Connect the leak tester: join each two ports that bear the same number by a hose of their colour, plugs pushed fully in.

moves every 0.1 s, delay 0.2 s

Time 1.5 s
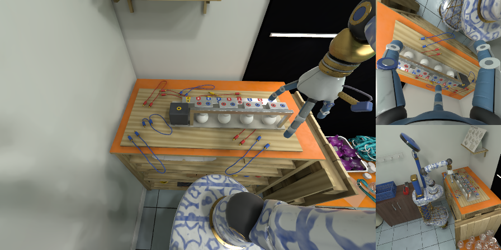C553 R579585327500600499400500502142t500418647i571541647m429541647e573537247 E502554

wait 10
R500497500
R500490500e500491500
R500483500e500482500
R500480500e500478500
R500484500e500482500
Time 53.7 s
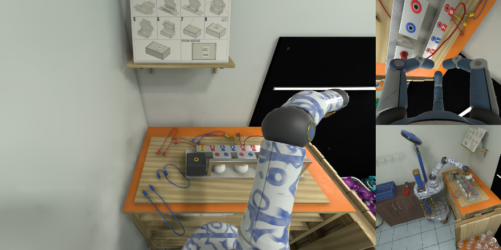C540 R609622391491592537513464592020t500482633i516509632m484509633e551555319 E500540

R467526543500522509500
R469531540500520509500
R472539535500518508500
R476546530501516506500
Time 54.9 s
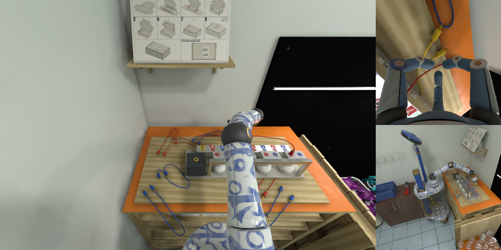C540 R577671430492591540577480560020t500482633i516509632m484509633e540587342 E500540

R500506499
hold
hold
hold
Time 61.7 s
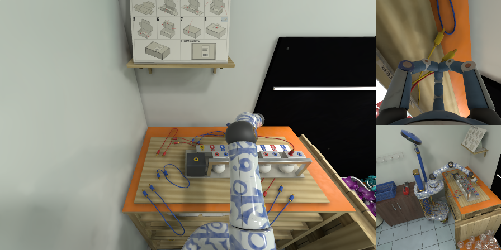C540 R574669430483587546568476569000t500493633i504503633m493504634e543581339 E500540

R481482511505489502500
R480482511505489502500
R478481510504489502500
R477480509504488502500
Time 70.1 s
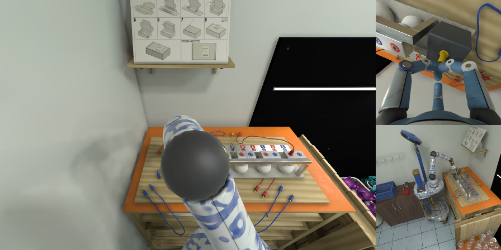C540 R511647371527592528406519527000t500493633i504503632m492504634e503544287 E500540

R501511501
R501512501
hold
R501512501
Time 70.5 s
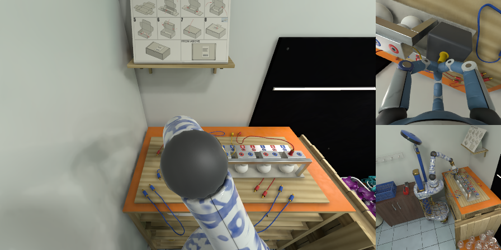C540 R511647372526592528406519528000t500493633i503503632m492503633e503544287 E500540

hold
Rm513494492
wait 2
R501504501
R501506501
R501504501t500505496i497497496m508496494
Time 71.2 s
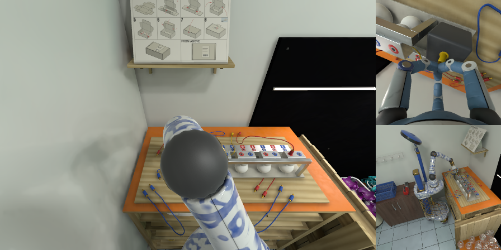C540 R511646371526593527406519527000t500493633i504503632m492504633e503544287 E500540

R501501500t500496498i505501499m499501497
R501501501t500490499i511505500m493505499
R501500500t500490501i512506502m492506501
Rt500492501i512506503m494504501
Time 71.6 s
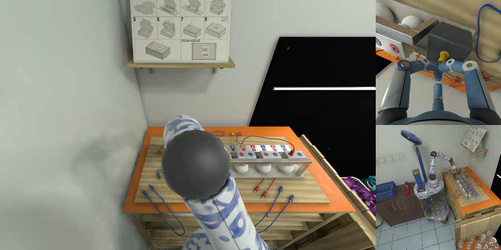C540 R511646371527592527406519527004t500489631i506504630m490505631e503544286 E500540

R500496499t500497501i506503502
R499486498500501500500t500499500i501501501
R499474499501502501500t500501500i499499500
R504462505503508503500
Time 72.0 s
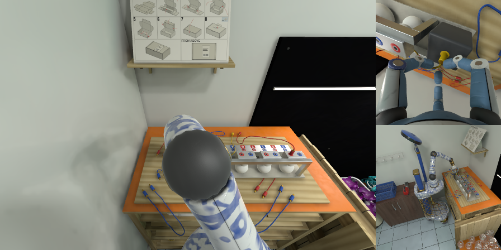C540 R511643370527592527406519528021t500481633i517510633m485509632e505543285 E500540

R512455514505515505500
R522458523507524508500
R529465530510531511500
R532478534511534512500e494508518
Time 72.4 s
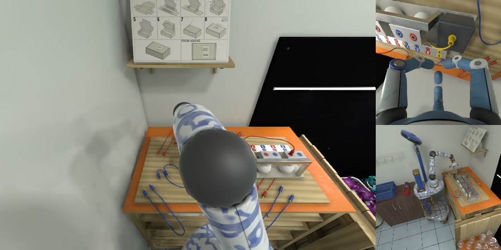C540 R515626376525593528413509549020t500482633i516509633m484509632e511540283 E500540

R534490535512536513500e490512525
R535496537512537513500
R535498536512537513500
R535499536512536514500
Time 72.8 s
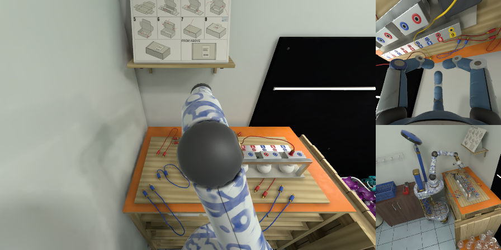C540 R529619392523593530452484586020t500482633i516509633m484509632e508545294 E500540

R535500536512536515500
R535500536511536515500
R534502535511536515500
R534506535511536515500
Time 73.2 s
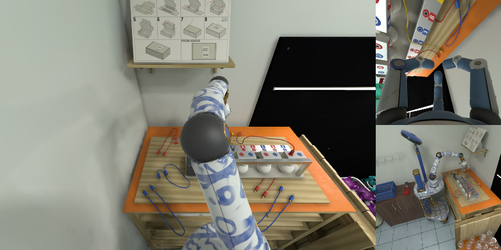C540 R544619408520592532510465593020t500482633i516509633m484509632e510553310 E500540

R534512535511536515500e515529537
R534523535510535515500
R532533534510534515500
R529543530509531514500
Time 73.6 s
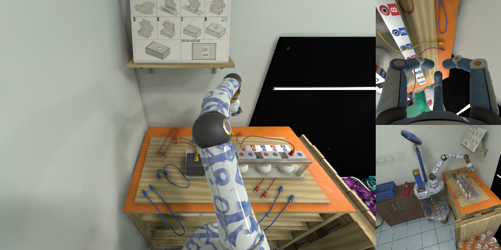C540 R559625423518592535564462567020t500482633i516509633m484509632e517566326 E500540

R525550526508527512500
R521554521507522509500
R517557517506518508500
R514557514504514507500
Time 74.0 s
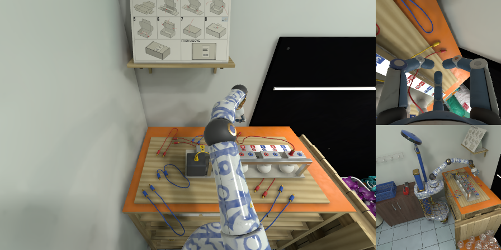C540 R570645435516591537591471531020t500482633i516509633m484509632e526581338 E500540

R511556511503511505500e510535514
R506549507503507503500e504529510
R502538504502503502500e502521505
R501524501501501501500
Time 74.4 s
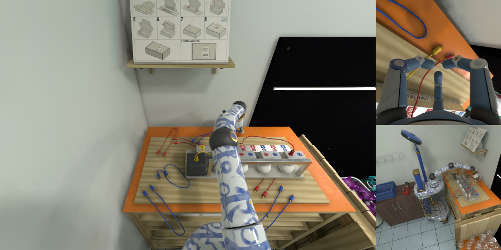C540 R575669440516591538597478513020t500482633i516509633m484509632e531596344 E500540

R501514500
R500506499
hold
hold
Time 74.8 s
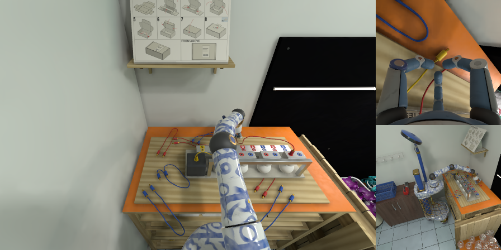C540 R575676440515591539597479512020t500482633i516509633m484509632e531599345 E500540

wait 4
R500501500
R499503499501500500500
R498504498
R497505498
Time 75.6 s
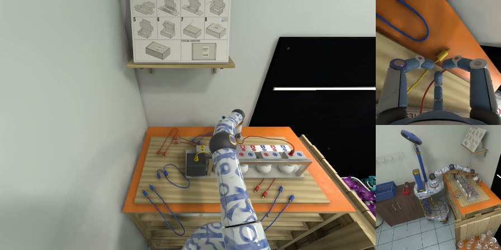C540 R575677440515591539597479512020t500482633i516509633m484509632e531599345 E500540

R498505499
R500505500
R500504500
R500503500
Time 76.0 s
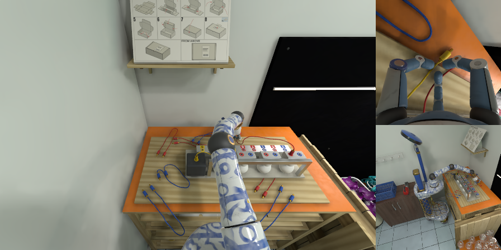C540 R574679440515591539597479512020t500482633i516509633m484509632e530600345 E500540

R500503500
R500503500
R500504500
R500505500
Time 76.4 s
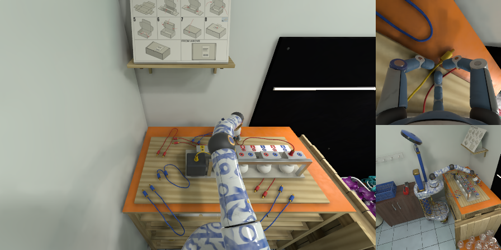C540 R574680440515591539597479512020t500482633i516509633m485509632e530600345 E500540

R500499500m500500501
hold
hold
hold
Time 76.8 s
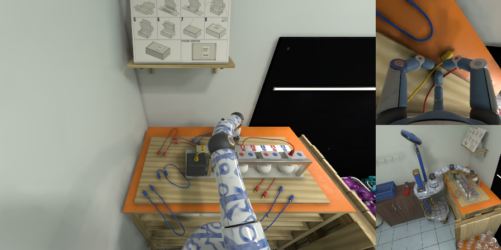C540 R574680440515591539597479512020t500483632i516509633m485509633e530600345 E500540

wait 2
Rt500503500i497499500m503498500
Rt500501499i498499499m502499499
Rt500503498i495498497m505497497
Rt500499500i499500500m501499499
Rt500502500i497498499m503498498
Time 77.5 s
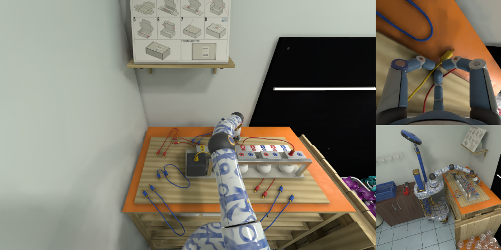C540 R574680440515591539597479512016t500484632i514508632m486508633e530600345 E500540

Rt500504498i495497497m506496496
Rt500499501i501500501m499500501
Rt500501500i498499500m502499500
Rt500500502i502501503m498501503
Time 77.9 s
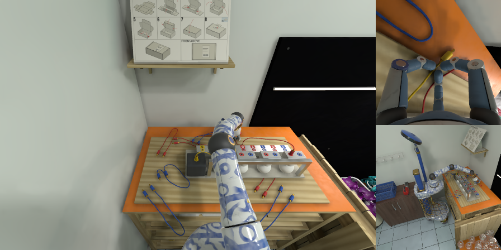C540 R574680440515591539597479512007t500487631i509505630m490506630e530600345 E500540

R500501500t500502500i498499500m501499500
R500502500t500499501i501501501m499501501
Rt500500501m499501502
R500502500t500503501i498499501m501499502
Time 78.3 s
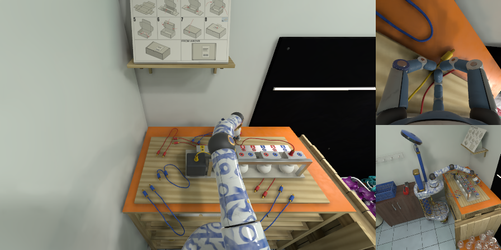C540 R574681440515591539597479512008t500487632i510506632m490506631e530600345 E500540

Rt500505500i496498501m503498501
Rt500505500m504497500
Rt500505500i495497500m504497500
Rt500505500i495497500m505497500
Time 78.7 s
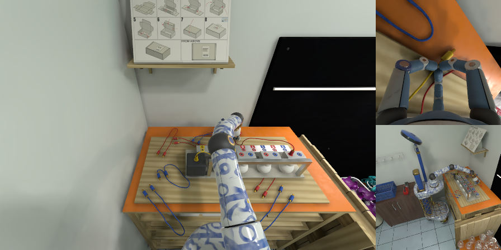C540 R574681440515591539597478512003t500491633i508505633m491505633e530600345 E500540

Rt500506499i495497499m501499499
R500501501t500507499i494496499
R500499501t500503498i496497497m504497497
R500495501t500505495i492494493m509494495
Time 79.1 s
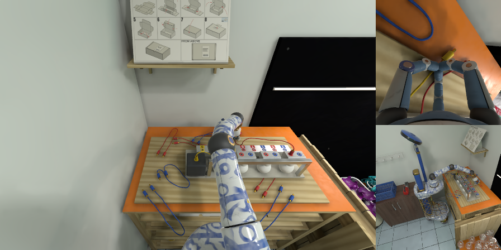C540 R574681439515591539597478512000t500494635i506505635m492505634e530600345 E500540

R500489501t500508493i489491489m512493492
R500483500t500510492i488492489m513493491
R500480500
R500482500
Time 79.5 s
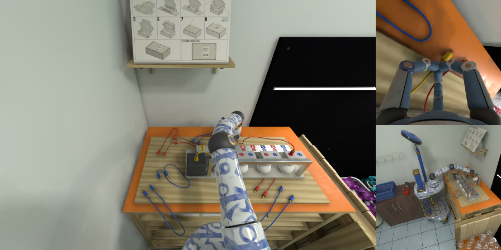C540 R574676440515591539597479512000t500494635i505504635m492504634e530598345 E500540

R500490500
hold
hold
hold
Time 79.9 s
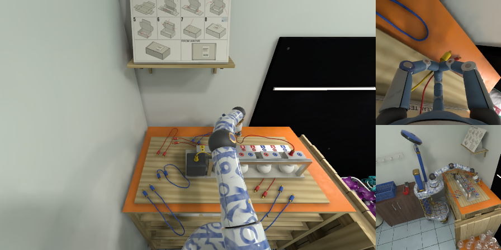C540 R574672440515591539597479512000t500494635i505504635m492504634e530595344 E500540

hold
hold
hold
hold
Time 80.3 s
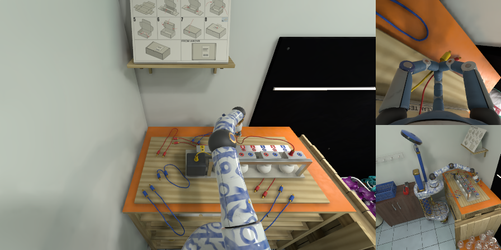C540 R574672440515591539597479512000t500494635i505504635m492504634e530595344 E500540

hold
R500497499
R498489497500499500500
R497478494499498499500
R495461489498497498500
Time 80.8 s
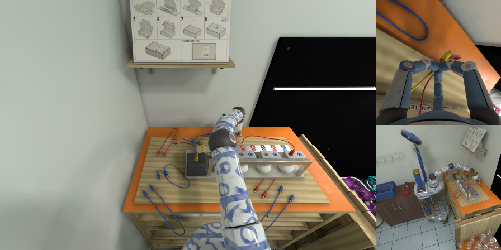C540 R574670439515591540597479512000t500494635i505504635m492504634e529594343 E500540

R493447485496497498500
R491440483496496498500e489469485
R490440481495495498500e489471484
R488441477494494497500
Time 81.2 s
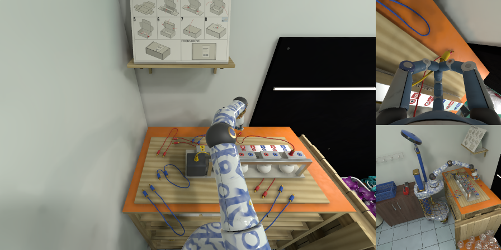C540 R571649433516592537595476518000t500494635i505504635m492504634e525581338 E500540

R485445473493493496500
R479452466490489495500
R472461460486485495500
R469465457484483494500
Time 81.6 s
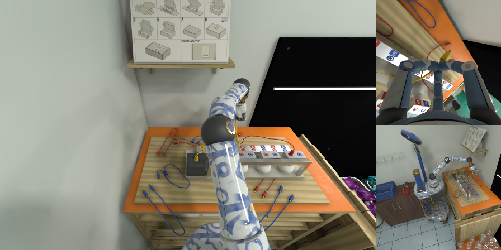C540 R564626421517594530591474532000t500494635i505504635m492504634e520568329 E500540

R467468457483482494500
R462473458481479495500e483487480
R458481461479476496500e484494486
R453496470476473497500
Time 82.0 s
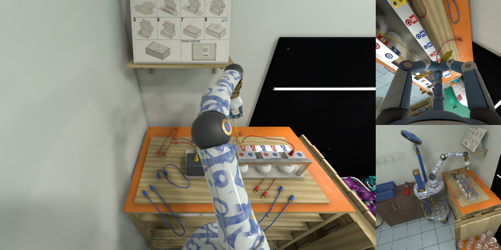C540 R550612402519597512575477562000t500494635i505504635m492504634e512559318 E500540

R452511480474471498500
R458533492477475499500
R468551500481481501500
R477559503486486502500
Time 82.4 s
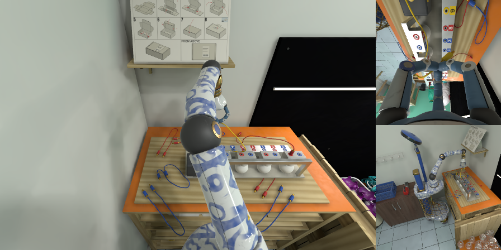C540 R531617392523596488543501590000t500494635i505504635m492504634e507563319 E500540

R485559504491491502500
R491551502495495501500
R495541501498497501500e491518508
R498526501
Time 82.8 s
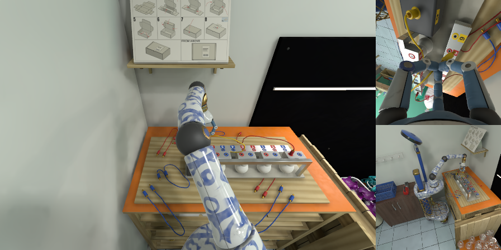C540 R524641393525594476529516594000t500494635i504504635m492504634e503575327 E500540

R500514501
R501506500
hold
hold
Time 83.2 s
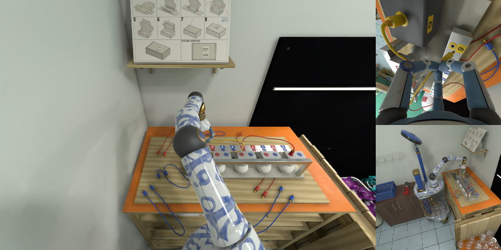C540 R523649393524594476528517595000t500494635i504504635m492504634e501578328 E500540

hold
hold
hold
hold
R499503497
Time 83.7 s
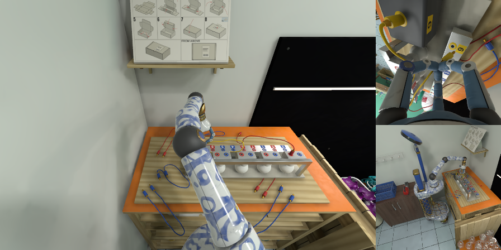C540 R523649393524594476528517595000t500494635i504504635m492504634e501578328 E500540

R498508495
R498509495
R499509496
R501507497
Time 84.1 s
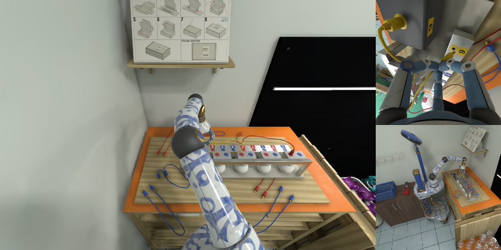C540 R523652391524594477528516595000t500494635i504504635m492504634e500578327 E500540

R502505499
R502503500
R502503501
R500503502
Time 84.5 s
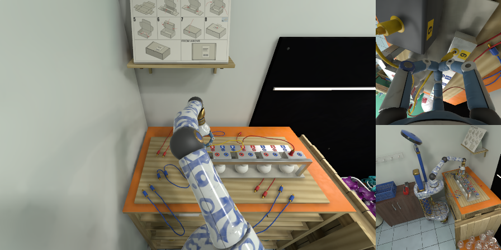C540 R523655391524594476528517595000t500494635i504504635m492504634e500578327 E500540

R498502503
R498500504
R497499504500499500500
R497499505
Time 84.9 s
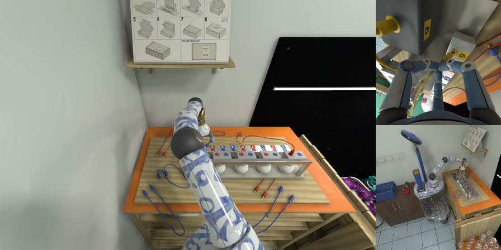C540 R523655392524594476528517595000t500494634i504504635m492504634e500579328 E500540

R496498507
R496499507499500500500
R495500507
R495500508
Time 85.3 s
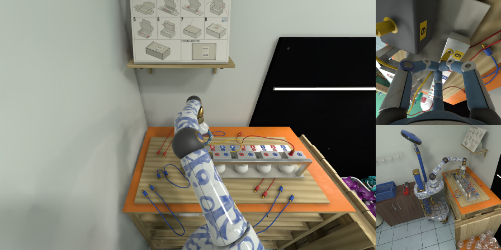C540 R521654395525594476527517595000t500494634i504504635m492504634e501582330 E500540

R496501507
R498501504
hold
hold
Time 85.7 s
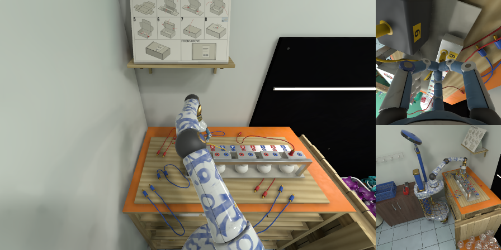C540 R519654397525594476527518595000t500494634i504504635m492504634e503585332 E500540

hold
hold
hold
hold
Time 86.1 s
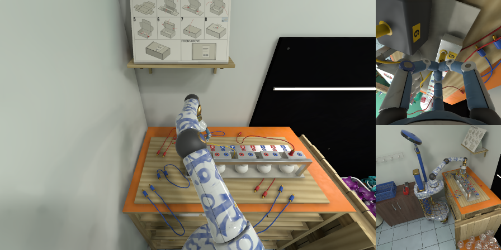C540 R519654397524594476527517595000t500494634i504504635m492504634e503585332 E500540

hold
hold
hold
hold
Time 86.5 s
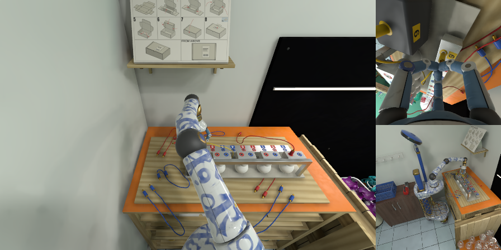C540 R519654397524594476527517595000t500494634i504504635m492504634e503585332 E500540

Rt500510493
hold
R500501500
R500505499
R501510497
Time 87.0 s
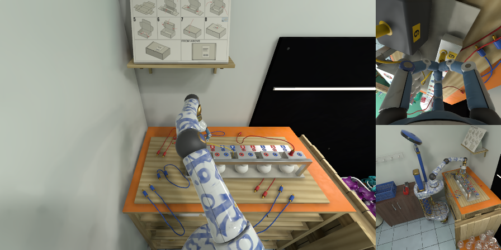C540 R519655397524594476527517595000t500494634i504504635m492504634e503585332 E500540

R501512497
R501512498
R502513499
R502514499
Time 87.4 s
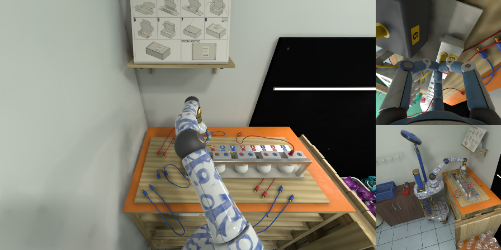C540 R519657397525594476527517595000t500494634i503504634m492504634e502585332 E500540

R501514499
R500511500
R500511500
R500512500
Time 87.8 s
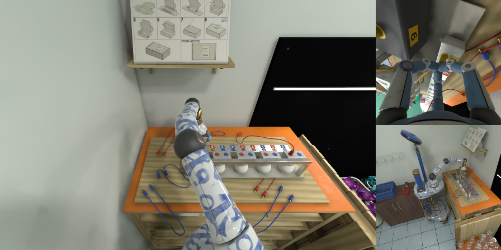C540 R520659397525594476527517595000t500494634i503505634m492504633e501585332 E500540

R500513500
R500514500
hold
Rt500509495i491492492
hold
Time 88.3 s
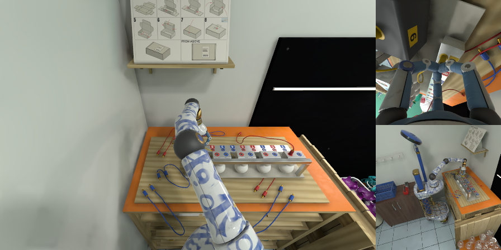C540 R520659397525594477527516595000t500494632i502504632m491503632e501585332 E500540

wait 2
R500504501
R500506500m513495493
R500505500t500504497i497495495m508497495
R500502500t500495499i506500498m500502498
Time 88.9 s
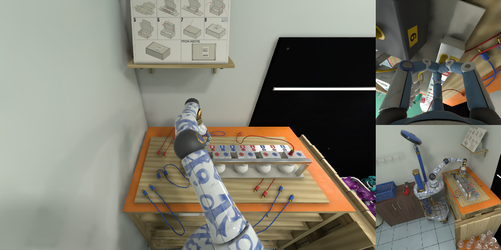C540 R520659396525594476527517595000t500494632i502504633m491503632e501585332 E500540

R500502501t500489500i512504500m494506500
R499501500t500488501i513505501m493507502
R499499500t500493501m493508503
R500497501i504502501m495507503
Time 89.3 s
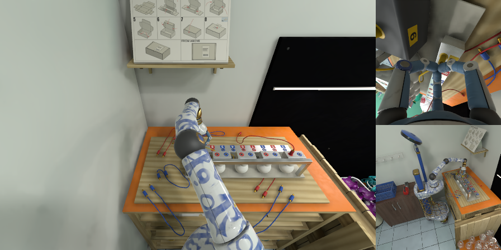C540 R520659396525594476527517595008t500487632i510506632m489504630e502585332 E500540

R500488502
R499476502500501500500
R503462500503504499500m501499500
R510453498506507498500m502498500
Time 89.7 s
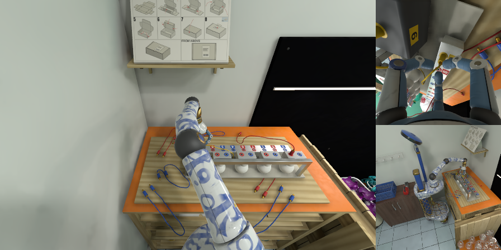C540 R519655397525594476527517595021t500482633i516509633m483511633e503583331 E500540

R520448496509511497500
R528448497512515496500
R536455500515520496500e505474483
R544463505519524496500e506478486
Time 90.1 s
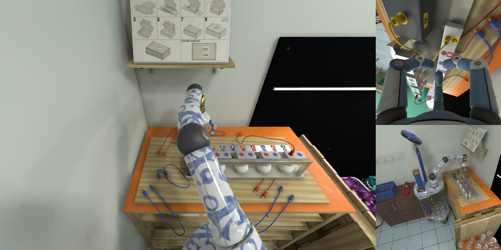C540 R525634396525595483540506592020t500482633i516509633m485510633e505571325 E500540

R550477513522527497500e508486492
R554489520523529499500e510494500
R553498528522528500500e514502508
R549503533521525501500e517508515
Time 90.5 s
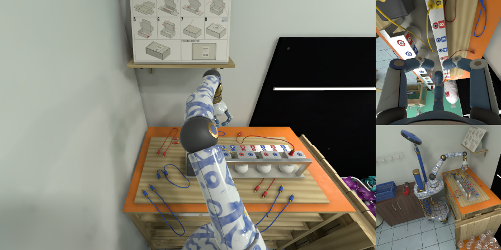C540 R545621401526597502571480568020t500482633i516509633m485509633e509564322 E500540

R544511538520522502500
R541519540518520502500
R538526541517518503500
R534532538516516504500
